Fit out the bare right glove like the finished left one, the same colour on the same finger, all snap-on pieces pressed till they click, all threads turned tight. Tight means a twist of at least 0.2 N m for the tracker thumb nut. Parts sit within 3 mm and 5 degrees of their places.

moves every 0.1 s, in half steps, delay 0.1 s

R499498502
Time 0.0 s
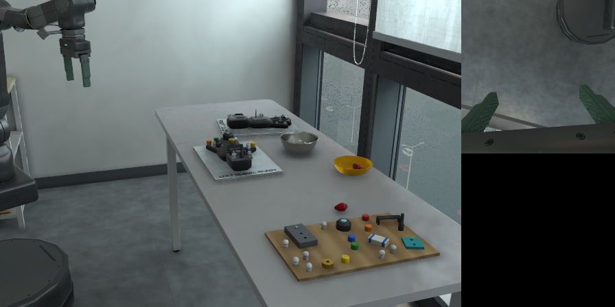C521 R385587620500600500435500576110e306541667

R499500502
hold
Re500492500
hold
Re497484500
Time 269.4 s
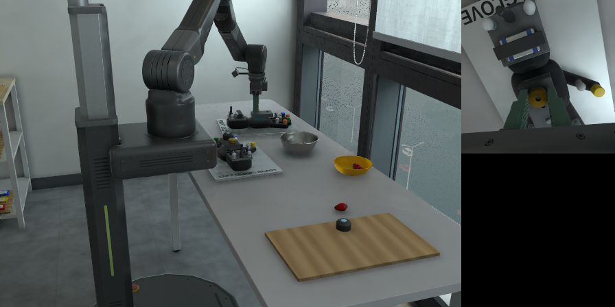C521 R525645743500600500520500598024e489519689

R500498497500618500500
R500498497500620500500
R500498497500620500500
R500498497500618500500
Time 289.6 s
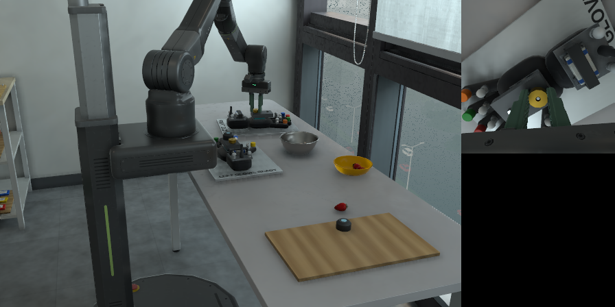C521 R526645742500600500416500554023e489520689

R500496497500622500500
R500496497500620500500
R500496497500620500500
R500496497500620500500
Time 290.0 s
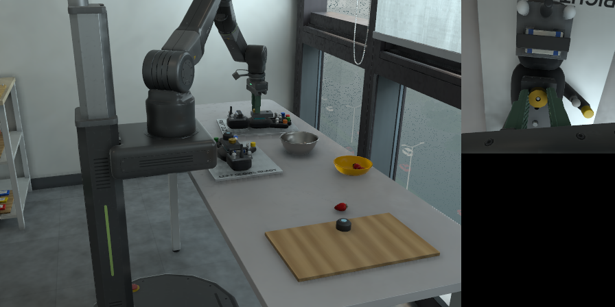C521 R526645742499600500478500598023e489520689

R500496497500616500500
R500496497500596500500
R500496497500574500500
R500496497500562500500
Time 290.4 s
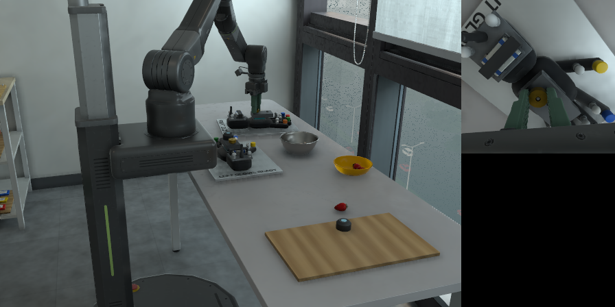C521 R526645743500600500555500583023e489520689

R500496497500560500500
R500496497500560500500
R500496497500558500500
R500496497498546499500
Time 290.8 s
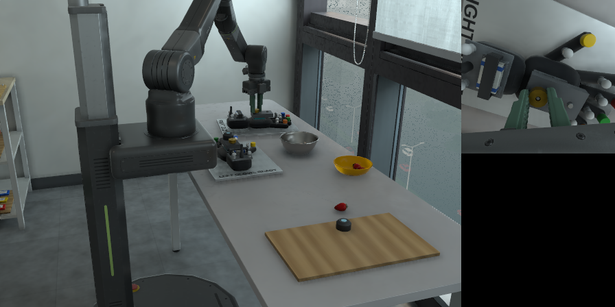C521 R526645742500600500585500552023e489520689

R500496497498532499500
R498498499500498500500
hold
hold
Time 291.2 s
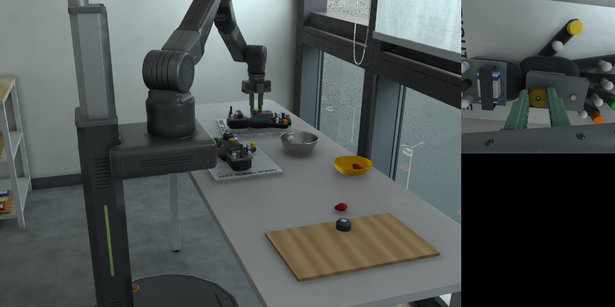C521 R526645742500600500594500535023e489520689

hold
hold
R500498497500512500500
R500498497500526500500
R500498497500534500500
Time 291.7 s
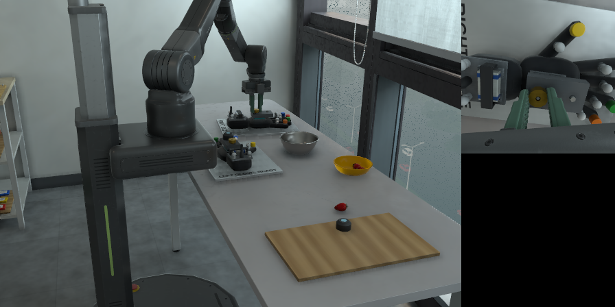C521 R526645742500600500594500534023e489520689

R498498499501532498500
R498498499501520498500
hold
hold
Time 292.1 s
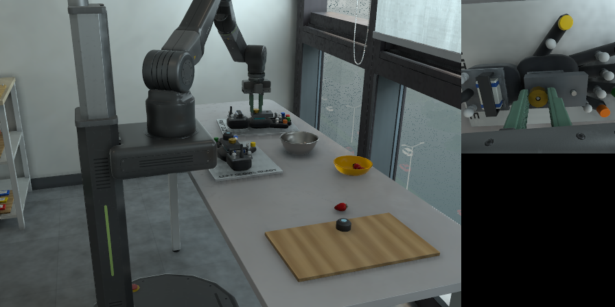C521 R526645742500600500598500518024e489520689

R500498497502504501524
hold
hold
hold
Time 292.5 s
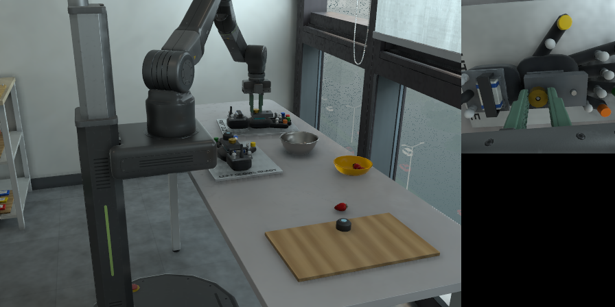C521 R526645742500600501598500518024e489520689

hold
hold
R500494497
R501472493500496500500
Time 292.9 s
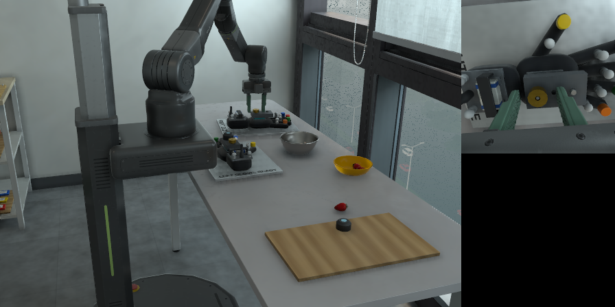C521 R526645742500600501599500516048e489520689

R505450481500494500500
R518450441500492500500
R534464402500490500500
R542478378500488500500
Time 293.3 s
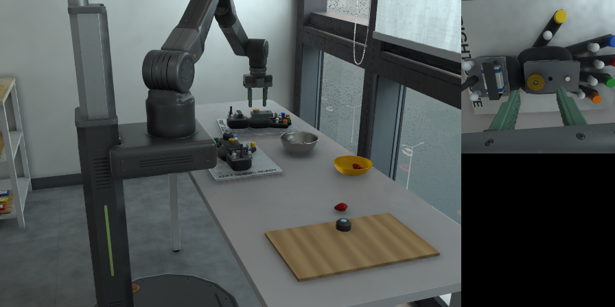C521 R528638737500600501598500520048e489513684

R543486371500488500500
R541492367498488499500
R541496367498486499500
R539500366500486500500
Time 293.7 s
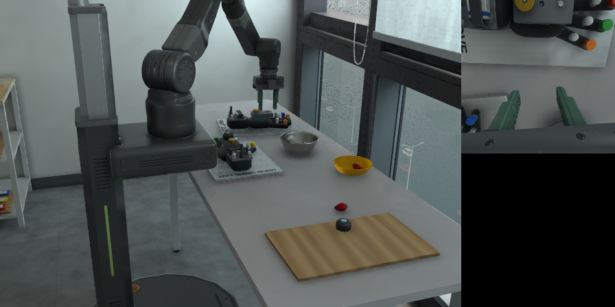C521 R537635710500600501596500529048e496502671

R539500366500486500500
R538500367498484499500
R536502366498484499500
R533504366498484499500
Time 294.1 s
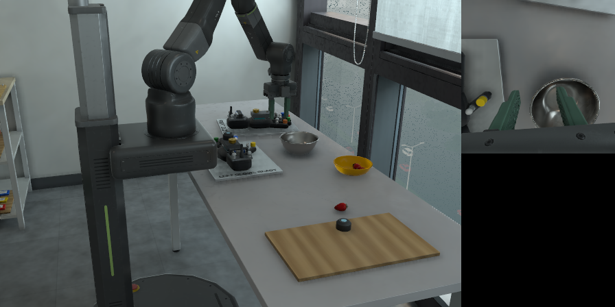C521 R545635682500600501592500539048e504496659

R533506366500484500500
R532506365500484500500
R533506363498484499500
R530506364498482499500
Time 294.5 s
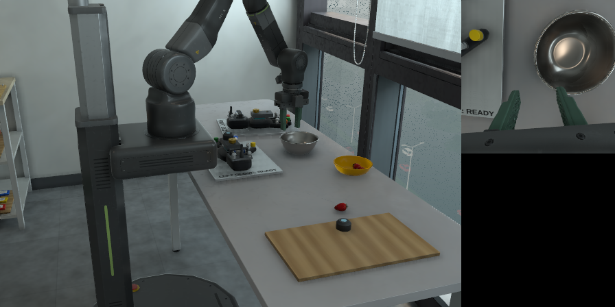C521 R552636654500600501587500550048e514494644

R529508365498482499500
R529508365498482499500
R526508366497484500500
R525510364499484502500
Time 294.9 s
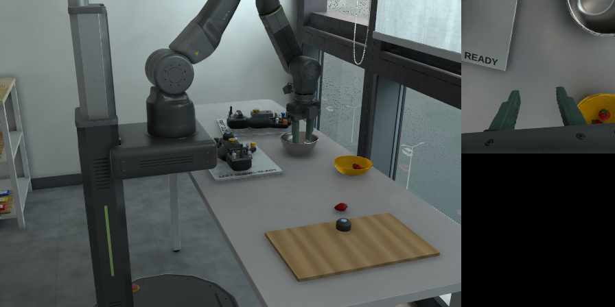C521 R559638625500600501579499561048e523494628

R525510364500482500500
R523512363498484499500
R523512363498484499500
R522512365498484499500
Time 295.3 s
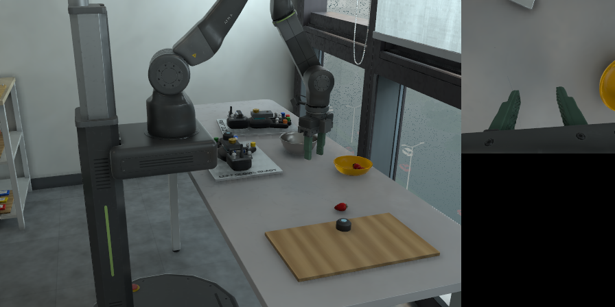C521 R564640596500600501571499570048e530496609

R522512365498484499500
R519514365497486500500
R517516364497486500500
R516516365498488499500
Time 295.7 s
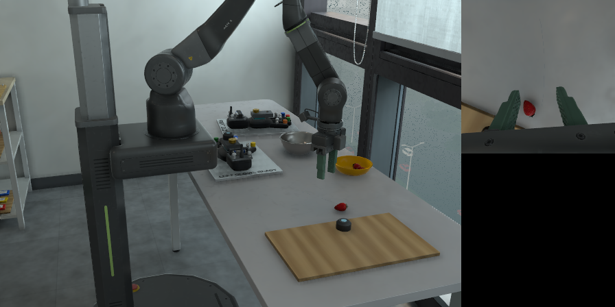C521 R569644563499600501562500578048e535503584

R515518367498488499500
R512518377500488500500
R508520395500490500500
R505518425498492499500
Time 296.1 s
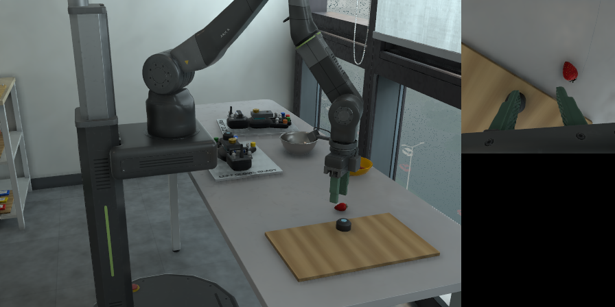C521 R572647539500600501555499583048e536509570

R503516451497492500500
R500510477
R499506494
R499502502
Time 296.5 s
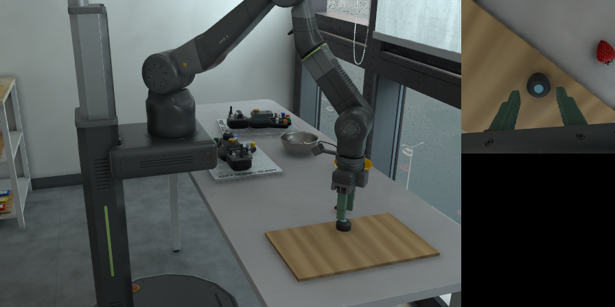C521 R573651527499600501551500586048e537515562

hold
hold
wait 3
R496498505
hold
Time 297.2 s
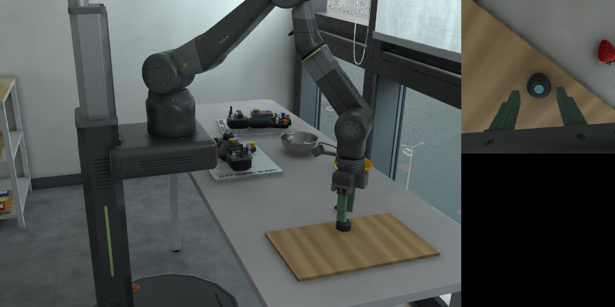C521 R573652527499600500551500586048e537515562

hold
hold
R499516502
R499532502
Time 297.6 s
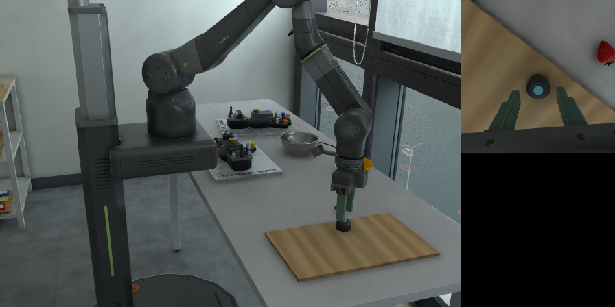C521 R572652527499600500551500586048e537515562

R499536502
R499528502500500497500
R499518502
R497510500
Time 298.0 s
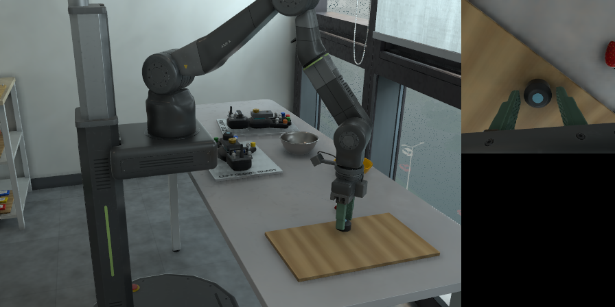C521 R573659527500600500551500586048e540520561

hold
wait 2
R499498502500500500460
R499498502500500500460
R499498502500500500460
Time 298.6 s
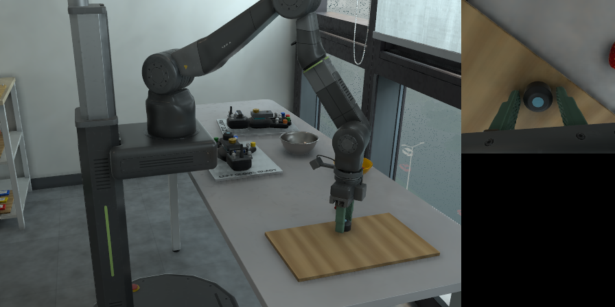C521 R573660527500600500551500586048e541521561

hold
R497498500500500500463
hold
R497486508500498500500
R497464520500496500500
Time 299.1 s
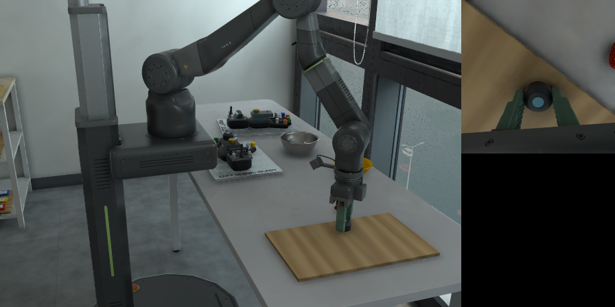C521 R572660527500600501551500586036e540520561

R493448548500494500500
R488448587500492500500
R483456616500492500500
R482464630500490500500
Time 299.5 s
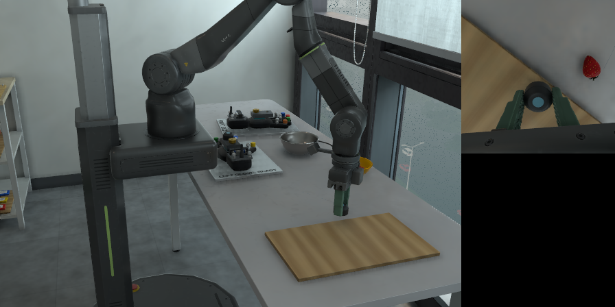C521 R571651537500600500548500588036e538512569

R481470632500490500500
R479474634500490500500
R479476634502490501500
R481478635502488501500
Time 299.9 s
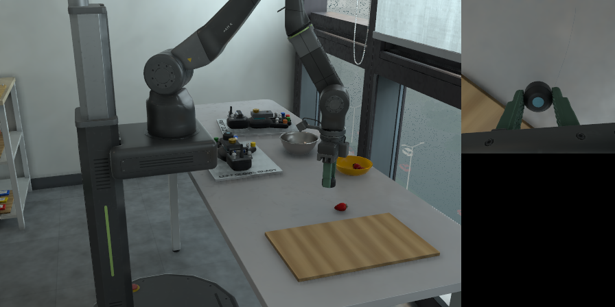C521 R568645565500600499541500591036e535502588

R480480636501488498500
R478484635501488498500
R478484635502486501500
R478486635502486501500
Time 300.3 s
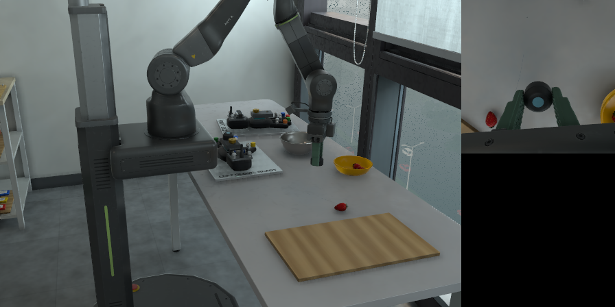C521 R564641594500600499533500594036e531497608

R478486635503486500500
R478486635503486500500
R478488635500486500500
R478488635500486500500
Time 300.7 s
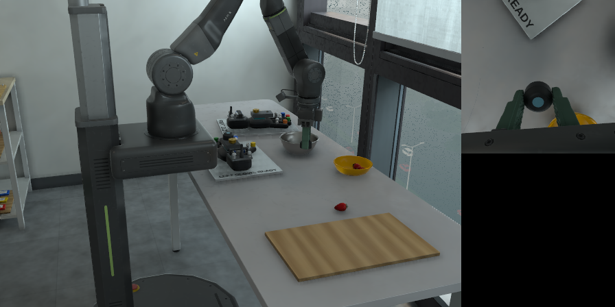C521 R559638623500600500523500597036e524494627

R477490637502486501500
R478490635503488500500
R477492634502488501500
R477492634502486501500
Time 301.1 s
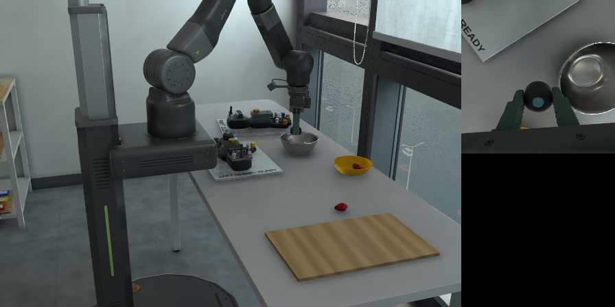C521 R555636651500600500514500599036e515494644

R477492637503486500500
R475494636501486498500
R475496633500488500500
R475496633502488501500
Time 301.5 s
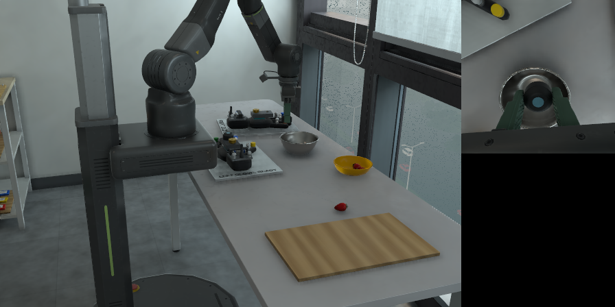C521 R549635684500600499502501600036e505498661

R475496633502488501500
R472498633503488500500
R472500633503490500500
R473502632502490501500
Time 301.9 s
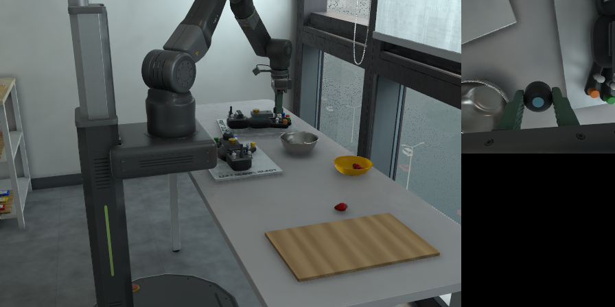C521 R544635713500600500494500600036e499506674

R474504624500490500500
R475508610501492498500
R481512586503492500500
R487516559502492501500
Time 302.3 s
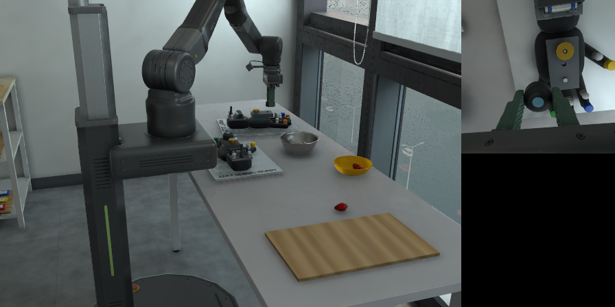C521 R538636739500600499487501599036e495517685

R493516532
R497510510
hold
R500500497
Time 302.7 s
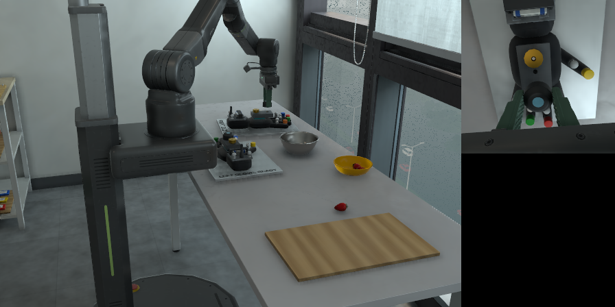C521 R537639745499600500484500599036e494521688

hold
hold
hold
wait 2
R499498494
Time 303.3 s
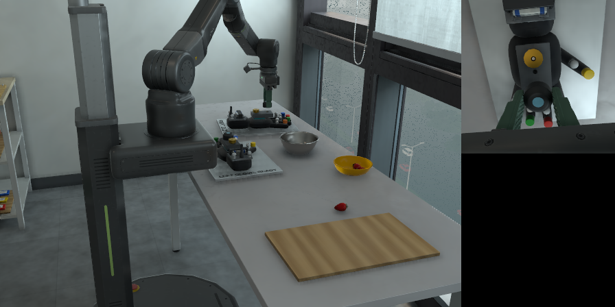C521 R537640745500600500484500599036e494521688

R501498493
hold
hold
hold
R498510499
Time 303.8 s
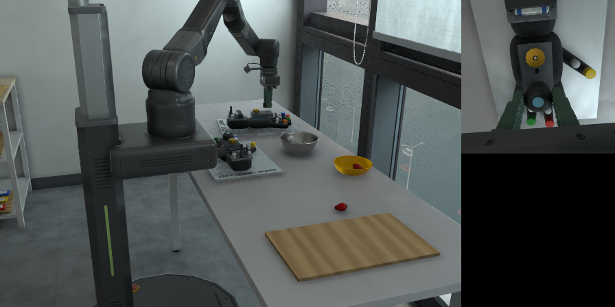C521 R538640744500600500484500599036e495521688

R498520499
R498522499
R500516497501500498500
R500518497
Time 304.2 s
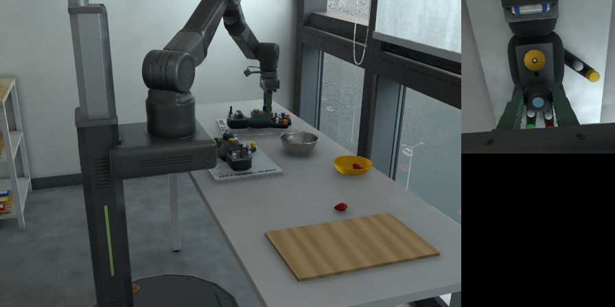C521 R538644744500600500484500599036e495523689

R498524499
R498524499
R500530497
R500532497
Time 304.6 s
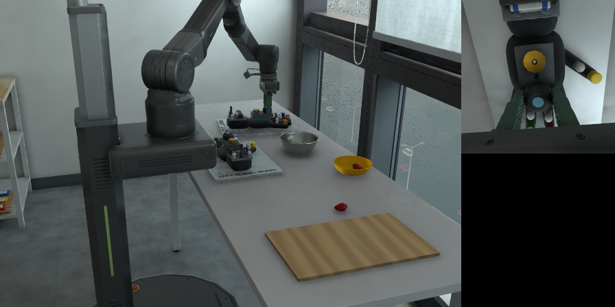C521 R538645744500600500484500599036e495525690

R500530497
R500514497
R500498497
R500494497
